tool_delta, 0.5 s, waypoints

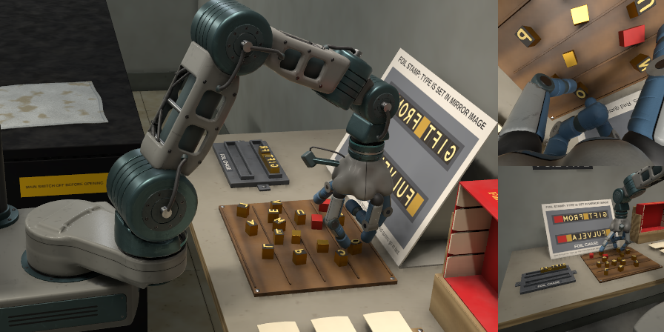R 223 725 1283, 0 100 0, 88 0 47, 25, tips 0 -22 157, 125 0 137, 0 22 157, 24 0 98. Base. Camera 758, 2 42 91, 100 -5 0

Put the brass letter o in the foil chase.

R500500506500500501490t500504500i501500499m500493500r500500500 B500500500
